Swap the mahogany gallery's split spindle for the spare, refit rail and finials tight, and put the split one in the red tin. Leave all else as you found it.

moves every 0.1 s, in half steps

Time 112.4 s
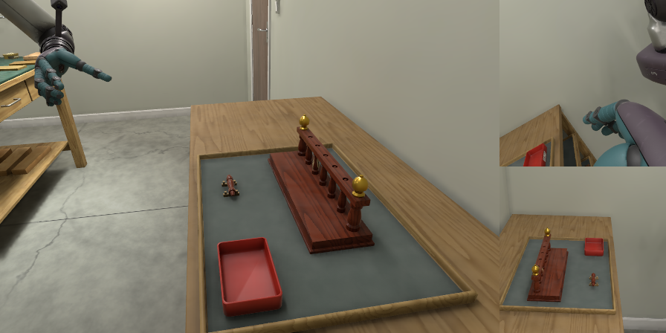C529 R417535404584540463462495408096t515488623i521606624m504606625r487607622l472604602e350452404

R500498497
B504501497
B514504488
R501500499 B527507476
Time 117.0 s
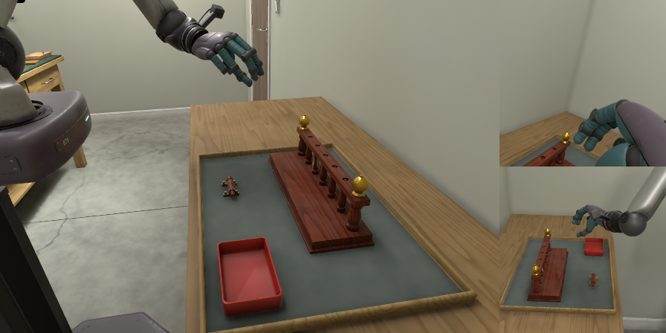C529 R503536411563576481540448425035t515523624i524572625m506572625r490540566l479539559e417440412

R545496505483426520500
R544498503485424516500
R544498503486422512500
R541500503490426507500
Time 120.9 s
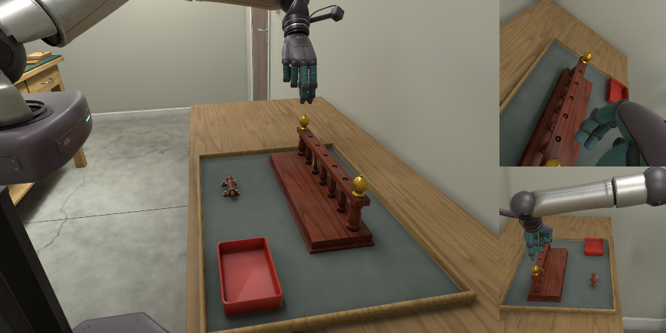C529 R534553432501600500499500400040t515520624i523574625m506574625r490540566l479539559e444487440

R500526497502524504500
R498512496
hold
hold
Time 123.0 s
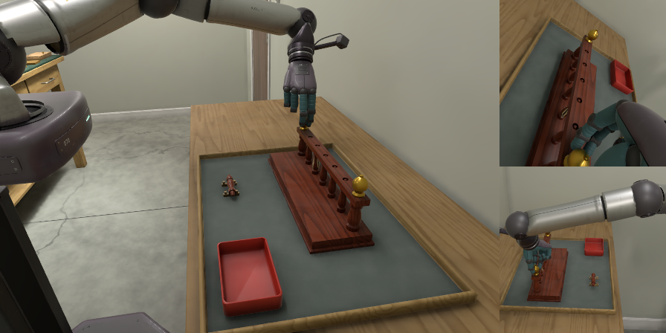C529 R535567432500600500492500400018t515530623i524563625m506564625r490540564l479539558e451496438

Rt502521493i498490496m500489495r500500497l501500497
R498500496t502519494m499489496r500500497
R498500496500494500500r500500497l501501498
R497502497500476500500r500500497l500501498
R499502499500452500500i499491497m500490496r500500497l500500498
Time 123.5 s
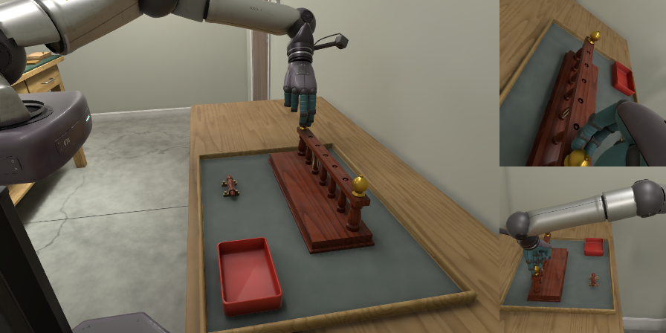C529 R535567432500600501496501400018t516530624i523563625m505563625r490540560l479540555e450495439

R497502500500418500500t501521493i499490497m500490496l500500498
R499502499499392499500t501524491i499488496m500488495r500501498l500501498
R496502499500374497500t502527489i498487495m500487494l500501498
R496502499500368497500t502528488i498486495m500486494r499501498
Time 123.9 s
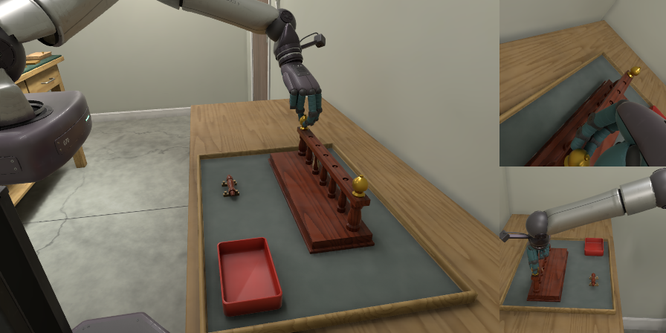C529 R535567432500600501549501413017t516531624i524562625m506563625r490541558l479541552e437484443

R496502499499366499500i498487495r499501499l500501499
R496502496499368499500
R496502496499376499500r500502499
R494502497501384499500
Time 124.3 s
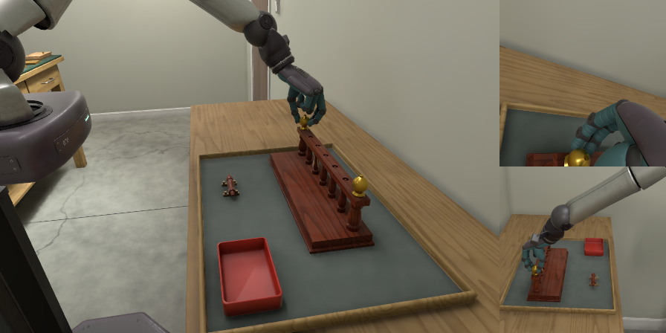C529 R535568432499600500596501472017t516531623i524562624m506563625r490542556l478542551e436464431

R494502497501394499500e588418330
R496502499501404499500
R496502499501414499500
R496500499501416499500e588494313
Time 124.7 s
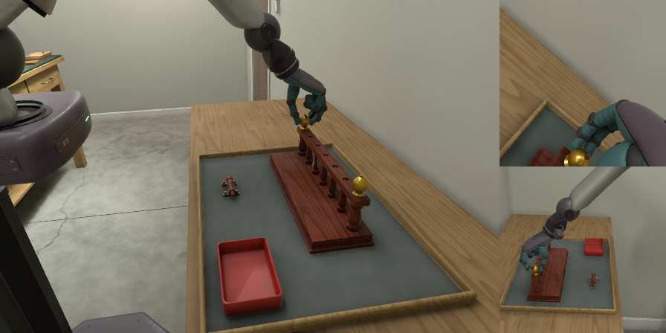C529 R535568432499600500596501529017t516531623i524563624m506563625r490543556l478542551e451453402

R497500497501412499500
R496500499503408500500e578542320
R496500499503400500500
R497498497503388500500
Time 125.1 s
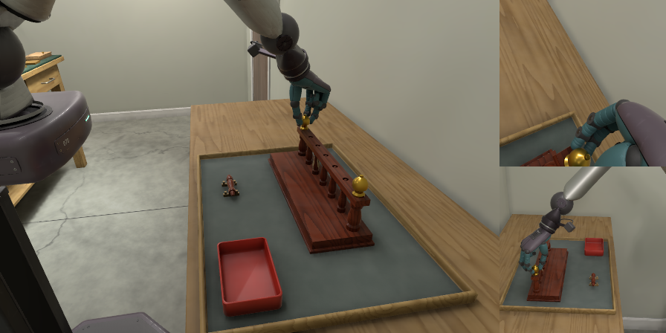C529 R535568432500600499568501573017t516531623i524562624m506563625r490543556l478542551e463457373

R497498497503376500500e570606387
R497496497503368500500
R497496497501366501500
R498496496501366501500
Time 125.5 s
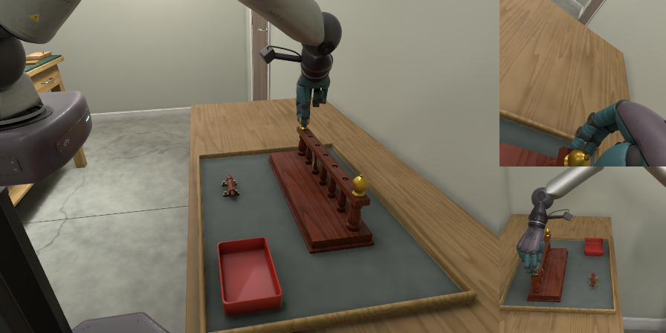C529 R535567432501600499500501600017t516531623i524562624m506563625r490543556l478542551e474475358

R500496497501366501500
R500496497501366501500
R498496496500382503500
R497496497500424503500
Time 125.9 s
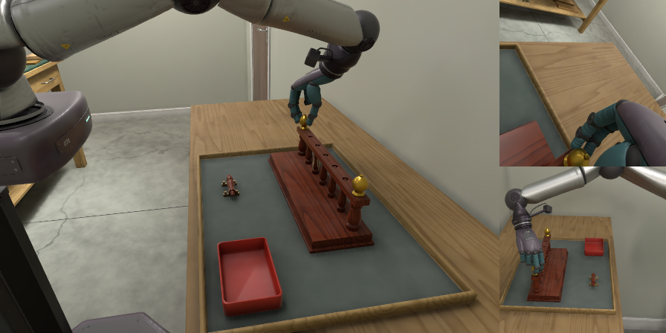C529 R535567432501600501430500572017t516531623i524563624m506563625r490543556l478542551e483493371

R496496496499464501500
hold
hold
hold
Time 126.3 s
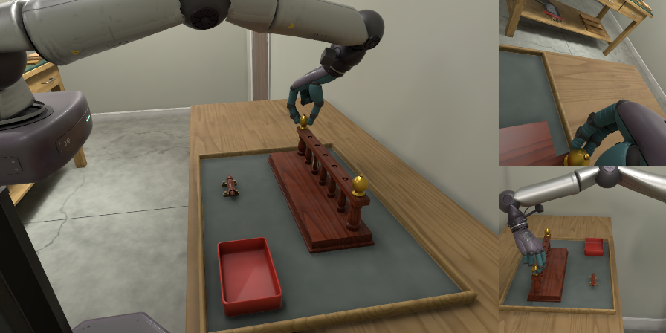C529 R535567432500600500420500560017t516531623i524563624m506563625r490543556l478542551e483497377

R498496496500498500500t500524491i498489496m500487494
R498496496500506500500t500510497i499495499m500495498
R497496497500544500500t500499500i500501500m500501500
R497496497500590500500t500497500i500503500m500502500
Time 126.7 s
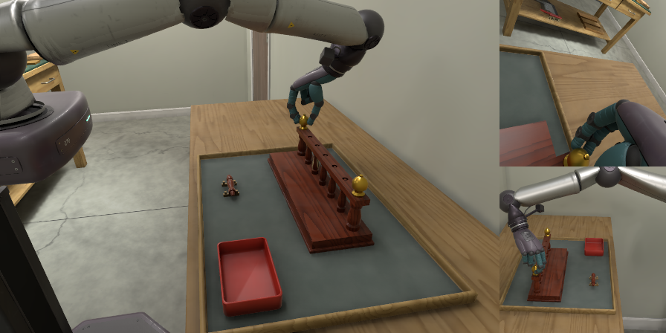C529 R535567432500600500424500565020t516530624i524563625m506565625r490543556l478542551e483496375

R497496497501624501500t500496500i500504500m500504500
R496498499501636501500t500492500i500508500m500507500r500498503l501498502
R496498499503640500500i499508501r500497504l501498503
R496498502501642499500t500496501i499504501r500500505l500498506
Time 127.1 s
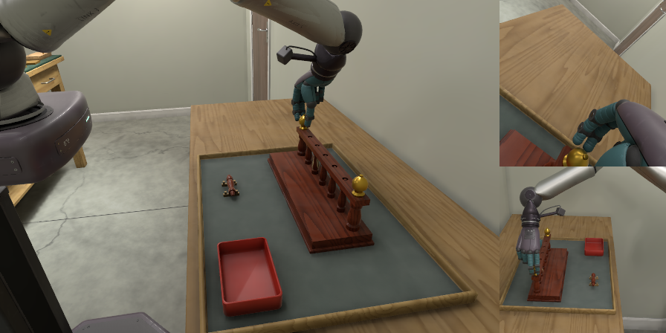C529 R535567432500600499488501599034t515522624i524572625m506572625r490541559l479540553e476478359

R496500499501642499500m500501500r500499504
R496500499501640499500i500499500r500500502
R499500499501624499500r500500502l501500502
R501496499501606499500r500500502
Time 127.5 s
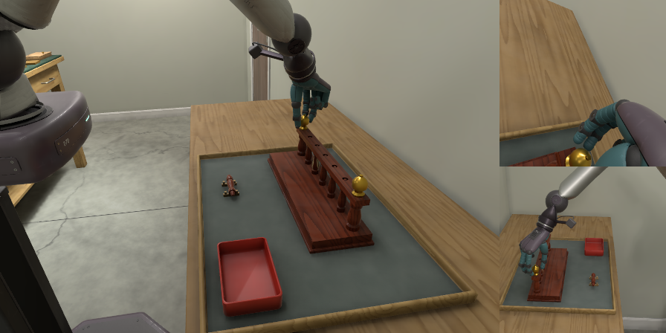C529 R534568432499600500563501577036t515521624i524572626m506573625r490541563l478539558e465459369

R501496499500594497500r500500502l501500502
R501496499500588497500r500500502e422470680
R500494500500584497500l500500501
R501492499499582499500e411516683
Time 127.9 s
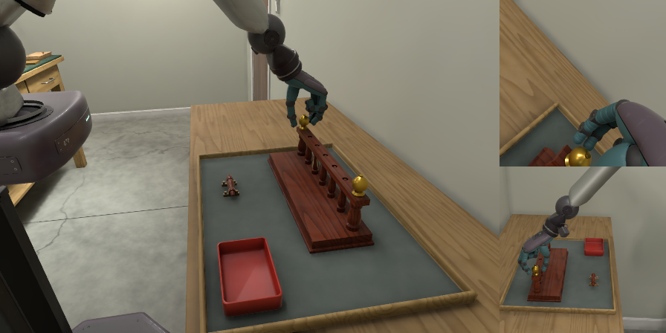C529 R534568432499600501594501534036t515521624i524572626m506573625r490541565l479539560e453452397

R501494499499586499500e405544686
R503494500499596499500r500499501
R501492501497606497500
R502490504497618497500
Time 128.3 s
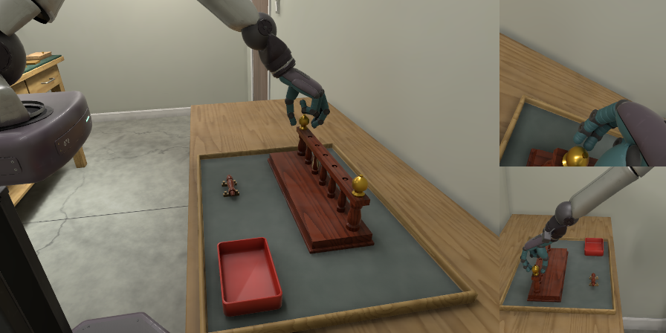C529 R535568431498600501598502480036t515521624i524572626m506573625r490540566l479539560e438462428

R500490506497628497500
R500492503497636497500
R499496501497640500500t500503500i500497500m500497500
R497498500497642500500t500506499i500496499m500497499r500500499l500500499
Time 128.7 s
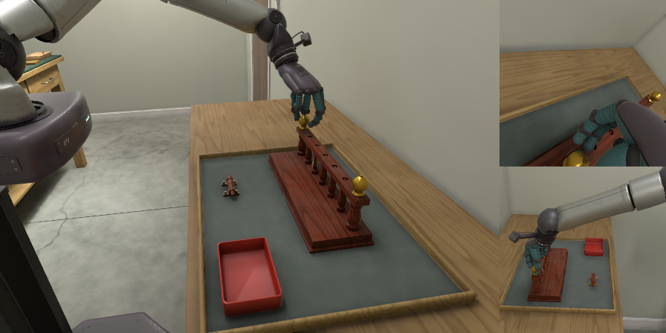C529 R536567432500600501556501417035t516522624i524571626m506572625r490540566l479539560e434484444

R496500499499638501500t499502500i500498500m500498500r500501500l501500500
R494500497499604501500t500506499i500496499m500497499r500500499l500500499
R494498497499560501500t500500501i500499500m500499500r500500501l500500501
Rt500503500i500496500m500491500
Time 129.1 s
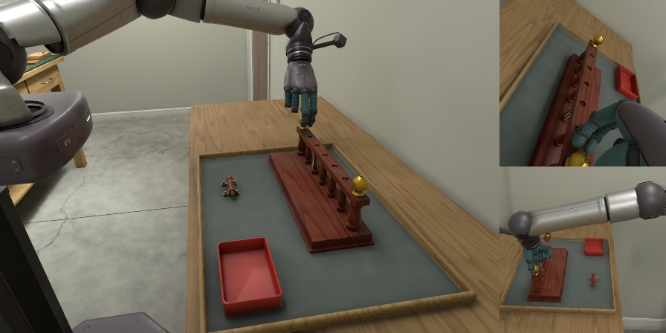C529 R536567432501600500495501400027t515527624i524567625m506569624r490540566l479539559e449497440

R494498500500508503500t500498501m500497501
Rt500498500i500496500m500496500
R499500499501496501500i500496500m500501500l500500499
R499500499500462500500t500504499i500499500m500498499r500500499
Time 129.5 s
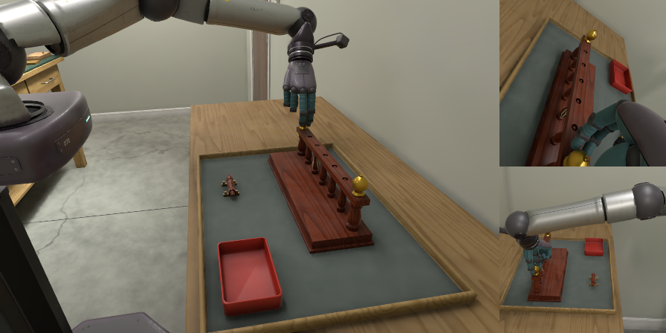C529 R535567432500600500492500400024t515525625i524563625m506565625r490540567l479539560e450498439

R497498500501416499500t501515497i499496499m500494498r500500498l500500498
R497496500499380499500t502523493i499492497m499490496r500500497l501500497
R496496499499364499500t502524491i498489496m499488495r500500497
R497496497499360499500t501523492m499487495r500500497l501501497
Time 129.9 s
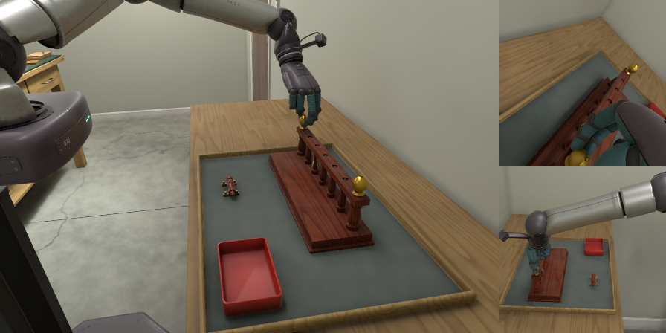C529 R535567432499600501547501412018t517531624i523562625m506564625r490540564l479539557e436487444

R496496496500360497500m500486495r500500497
R496496496500366497500t500523492m500487495r500500497l500500498
R494498494500374497500r500500497l500500498
R496498496500386497500
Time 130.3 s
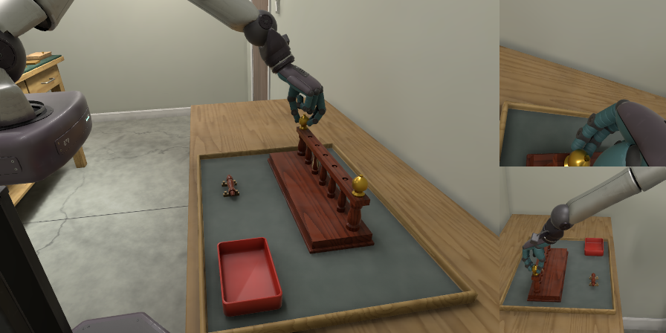C529 R535567432499600501596501472017t518530624i523562625m506563625r490540560l479540554e435465432

R496498496500398497500t498523492r500501497l500501498
R496498496500408497500e591438321
R496498496501412499500e591464315
R497498494501414499500t497523492r499501499l500501499
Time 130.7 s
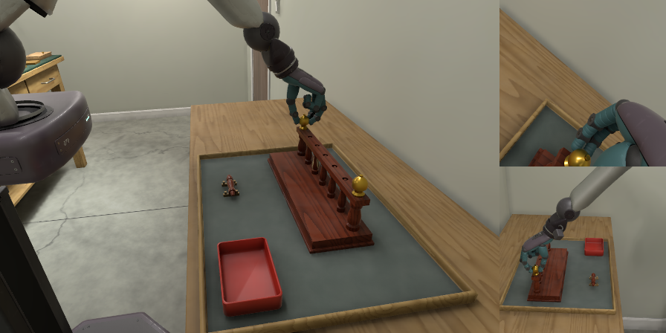C529 R535567432499600499596501528017t517531624i523562625m505563625r491541557l479541552e450453403

R497496494501414499500e582512316
R497496494501414499500
R498496496503404500500r500501499
R500496494503386500500e577588344
